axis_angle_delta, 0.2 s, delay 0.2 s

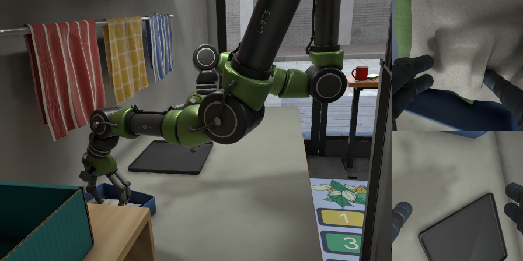R 456 -64 172, 58 24 -78, 81 -11 57, 100, tips 0 -59 146, 12 58 147, -12 58 147. L 589 124 37, -16 -1 -99, 99 3 -16, 51, tips 0 35 146, 12 -33 147, -12 -34 147. Base. Camera 55 799 515, 35 -88 -33, -93 -35 -6

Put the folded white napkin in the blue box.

right position: 0.0 0.0 0.0; gripper: 10.0; thumb: 0.0 0.0 0.0; index: 0.0 0.0 0.0; middle: 0.0 0.0 0.0
left position: 0.9 0.1 -0.1; rotation: 0.12 0.92 -0.38 1.6; gripper: 3.6; thumb: 0.0 -0.9 0.0; index: 0.0 0.8 0.0; middle: 0.0 0.8 0.0
base: 0.0 0.0 0.0
